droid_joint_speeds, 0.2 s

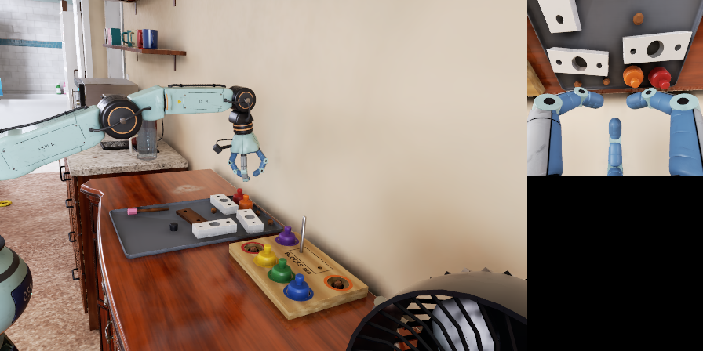R joints -12 58 26 -2 83 -56, 704 150 1090, 15 1 -99, 37 93 7, 34, tips 0 -25 133, 21 13 132, -22 13 132. Torso joints 308. Base. Camera 377 -1012 1480, 30 91 -30, 95 -29 6

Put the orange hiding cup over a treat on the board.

[0.00, -0.03, 0.06, 0.00, -0.03, 0.00, 0.76, 0.000, 0.000, 0.000, 0.000, 0.000, 0.000, 0.000, 0.000, 0.000, 0.000, -0.013, 0.072, 0.00]
